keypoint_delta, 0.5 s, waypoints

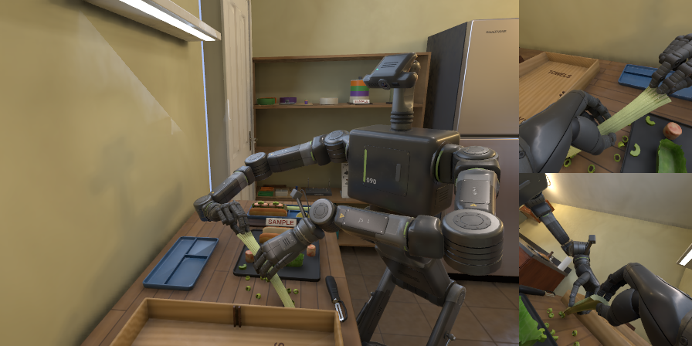R -55 409 875, 48 50 -72, 30 -87 -40, 7, tips 15 32 124, 23 55 125, 6 55 126, -10 43 56, -22 42 51. L 10 467 790, -29 84 45, 84 1 54, 23, tips 15 -28 124, 21 -66 126, 4 -66 125, -13 -64 122, -27 -63 109. Base. Camera 1404, 0 26 97, 100 2 0

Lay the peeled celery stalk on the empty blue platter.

R498497503498504503501496499t500499500i500502500m500502500r500500500l500500500 L500499500485501491513501509t501485496i500508498m500504499r500503499l500501500 B500500500
